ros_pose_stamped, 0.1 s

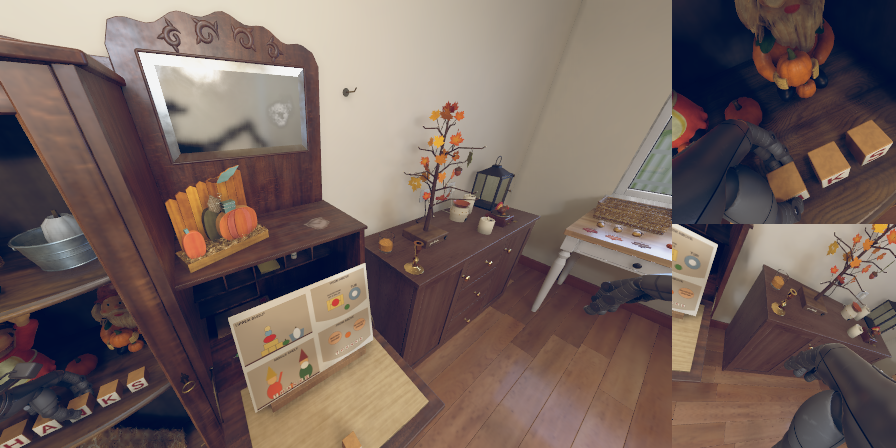R 312 -396 466, 0 0 -100, 99 14 0, 96, tips 15 -12 123, 21 106 124, 4 106 125, -13 107 122, -28 104 102. L 315 615 145, 9 -35 -93, -82 -56 13, 30, tips 15 -25 124, 23 -70 125, 6 -70 125, -10 -42 56, -22 -42 51. Base. Camera 83 7 746, 89 6 -45, 7 -100 0
right_pose: {position: {x: 0.3121, y: -0.3960, z: 0.4660}, orientation: {x: -0.657, y: -0.754, z: -0.001, w: 0.001}}
right_gripper: {position: 0.0960}
right_thumb: {thumb_x: 0.0150, thumb_y: -0.0121, thumb_z: 0.1231}
right_index: {index_x: 0.0211, index_y: 0.1057, index_z: 0.1242}
right_middle: {middle_x: 0.0040, middle_y: 0.1063, middle_z: 0.1253}
right_ring: {ring_x: -0.0125, ring_y: 0.1067, ring_z: 0.1216}
right_little: {little_x: -0.0281, little_y: 0.1044, little_z: 0.1022}
left_pose: {position: {x: 0.3153, y: 0.6150, z: 0.1447}, orientation: {x: 0.876, y: -0.447, z: 0.121, w: 0.138}}
left_gripper: {position: 0.0298}
left_thumb: {thumb_x: 0.0150, thumb_y: -0.0250, thumb_z: 0.1238}
left_index: {index_x: 0.0231, index_y: -0.0700, index_z: 0.1252}
left_middle: {middle_x: 0.0062, middle_y: -0.0696, middle_z: 0.1248}
left_ring: {ring_x: -0.0100, ring_y: -0.0419, ring_z: 0.0560}
left_little: {little_x: -0.0219, little_y: -0.0417, little_z: 0.0507}
base: {forward: 0.0000, left: 0.0000, turn_left: 0.000}

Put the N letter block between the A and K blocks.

right_pose: {position: {x: 0.3122, y: -0.3959, z: 0.4660}, orientation: {x: -0.657, y: -0.754, z: -0.001, w: 0.001}}
right_thumb: {thumb_x: 0.0149, thumb_y: -0.0120, thumb_z: 0.1231}
left_pose: {position: {x: 0.3165, y: 0.6132, z: 0.1436}, orientation: {x: 0.876, y: -0.447, z: 0.121, w: 0.138}}
left_gripper: {position: 0.0152}
left_thumb: {thumb_x: 0.0162, thumb_y: -0.0368, thumb_z: 0.1213}
left_index: {index_x: 0.0226, index_y: -0.0638, index_z: 0.1240}
left_middle: {middle_x: 0.0057, middle_y: -0.0631, middle_z: 0.1228}
left_ring: {ring_x: -0.0105, ring_y: -0.0414, ring_z: 0.0567}
left_little: {little_x: -0.0214, little_y: -0.0413, little_z: 0.0509}
base: {forward: 0.0000, left: -0.0001, turn_left: 0.000}
